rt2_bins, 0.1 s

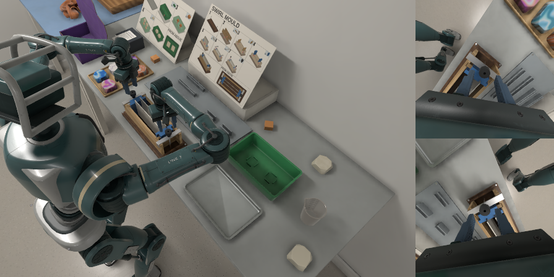R 401 -53 155, 0 1 -100, -90 44 0, 45. L 450 225 152, 0 0 -100, 96 28 0, 45. Base. Camera -71 -669 1087, 46 39 -80, 66 -75 1

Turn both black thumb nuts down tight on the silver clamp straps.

0 128 128 128 128 128 128 150 128 128 128 128 128 128 150 128 128 128
